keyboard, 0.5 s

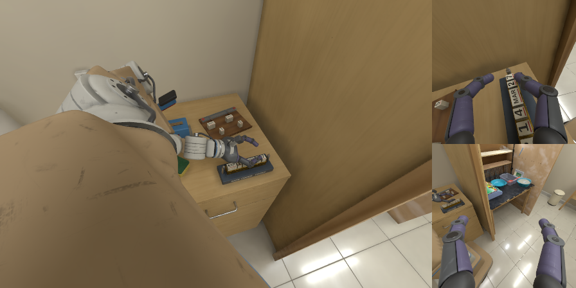R 375 145 -291, 39 44 81, 90 0 -44, 126, tips 0 -74 146, 0 74 147. L 147 490 380, 90 38 23, 15 24 -96, 36, tips 0 27 146, 0 -26 146. Base. Head 58 50. Camera 590, 0 76 64, 100 0 0

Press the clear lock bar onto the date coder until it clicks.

L> a29 r11 w58 i41 e26 j17
